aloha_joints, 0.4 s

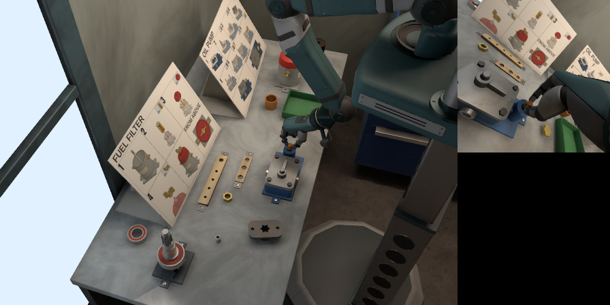R joints -8 97 122 -81 0, 323 53 88, 8 1 -100, 99 15 8, 3, tips 15 34 124, 16 61 125, 7 45 63. Torso joints 981. Camera -69 938 1207, 37 -52 -77, -83 -56 -2
[-0.143, 1.698, 2.126, -1.413, -0.005, 0.04, 0.015, 0.034, 0.124, 0.016, 0.061, 0.125, 0.007, 0.045, 0.063, 0.981]

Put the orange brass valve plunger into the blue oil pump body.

[-0.139, 1.722, 2.094, -1.405, -0.008, 0.00, 0.016, 0.041, 0.123, 0.017, 0.054, 0.124, 0.007, 0.045, 0.063, 0.982]
